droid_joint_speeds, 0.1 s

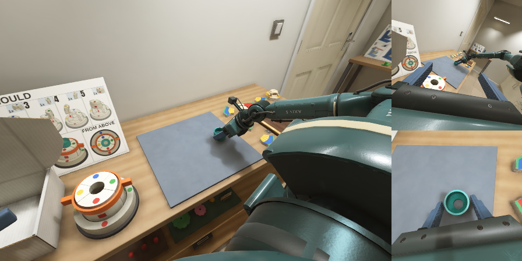R joints 90 100 -118 101 -90 25 -9, 411 -528 46, 63 8 -78, 13 -99 0, 64. L joints 17 25 -6 126 -84 67 -26, 390 60 278, 18 -98 -7, -96 -19 18, 110. Torso joints 438. Base. Camera 90 -60 517, 55 -54 -64, -70 -71 0

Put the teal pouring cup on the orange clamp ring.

[-0.02, -0.02, -0.02, -0.02, 0.01, -0.04, 0.00, 0.44, 0.00, 0.00, 0.00, 0.00, 0.00, 0.00, 0.00, 0.00, 0.000, 0.000, 0.000, 0.00]
